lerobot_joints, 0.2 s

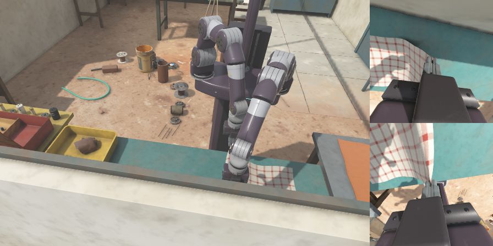R joints -39 15 60 80 2 25 29, 333 38 167, 0 2 -100, 14 -99 -2, 3. L joints -13 57 18 60 -2 38 22, 591 77 166, 13 -1 -99, 14 -99 3, 3. Torso joints 835. Base. Camera 1169 35 1032, -71 -20 -68, -29 96 3
{"right_j1.pos": -39.3, "right_j2.pos": 14.9, "right_j3.pos": 59.5, "right_j4.pos": 80.2, "right_j5.pos": 2.1, "right_j6.pos": 24.6, "right_j7.pos": 29.4, "right_grip.pos": 3, "left_j1.pos": -12.5, "left_j2.pos": 56.6, "left_j3.pos": 18.0, "left_j4.pos": 60.0, "left_j5.pos": -2.1, "left_j6.pos": 37.7, "left_j7.pos": 22.1, "left_grip.pos": 3, "t1.pos": 834.9, "forward.pos": 0.0, "left.pos": 0.0, "turn_left.pos": 0.0}

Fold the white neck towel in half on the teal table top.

{"right_j1.pos": -37.6, "right_j2.pos": 8.4, "right_j3.pos": 57.4, "right_j4.pos": 84.7, "right_j5.pos": 1.5, "right_j6.pos": 29.4, "right_j7.pos": 28.5, "right_grip.pos": 6, "left_j1.pos": -13.8, "left_j2.pos": 52.1, "left_j3.pos": 17.1, "left_j4.pos": 61.8, "left_j5.pos": -1.8, "left_j6.pos": 40.4, "left_j7.pos": 23.2, "left_grip.pos": 6, "t1.pos": 834.7, "forward.pos": 0.0, "left.pos": 0.2, "turn_left.pos": 0.0}
